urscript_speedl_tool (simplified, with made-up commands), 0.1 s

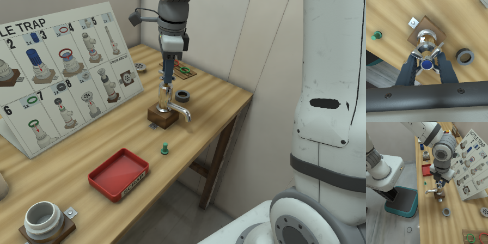R -2 350 600, 0 100 0, -16 0 99, 32. Camera 1332, 8 65 76, 99 -12 0

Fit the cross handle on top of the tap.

speedl(in_tool([0.000, 0.003, 0.049, 0.00, 0.00, 0.00]), a=5)
rq_move(255)
